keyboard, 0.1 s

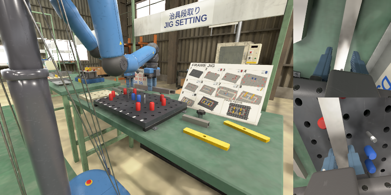R 32 185 822, 1 100 -1, -68 0 -73, 25. L -151 255 1229, 0 100 0, 62 0 79, 40. Base. Camera 306, 0 29 96, 100 0 0

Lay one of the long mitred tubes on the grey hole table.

R> a12 f2 w13 x25
